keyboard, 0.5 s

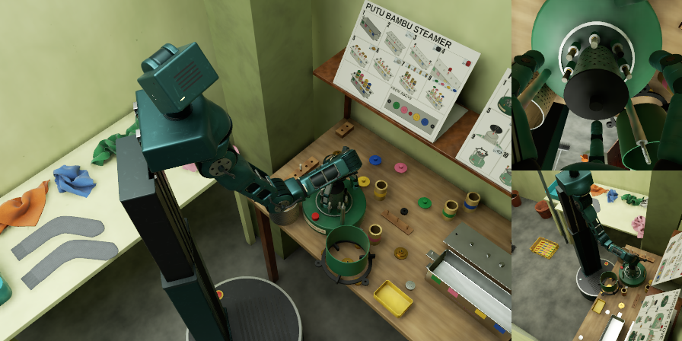R 127 1500 1048, 0 100 0, 52 0 -86, 134, tips 0 -76 153, 65 38 153, -65 38 153. Base. Camera 1648, -8 79 61, 99 11 0

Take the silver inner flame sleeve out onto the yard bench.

> x22 thumb 0 13 0 index -11 -6 0 middle 10 -7 0
